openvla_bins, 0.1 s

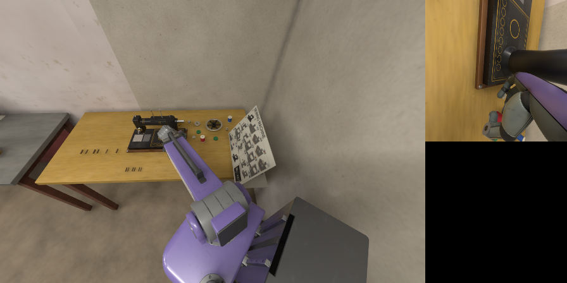R -167 18 1000, 68 44 59, -47 -36 81, 14, tips 17 24 104, 17 71 106, 7 36 86, -9 32 78, -18 32 70. Base. Head -55 52. Camera 1669, 0 -61 -79

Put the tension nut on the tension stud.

132 121 139 132 119 154 40 128 128 128 128 128 128 128 128 128 128 128 128 128 128 128 128 128 128 128 128
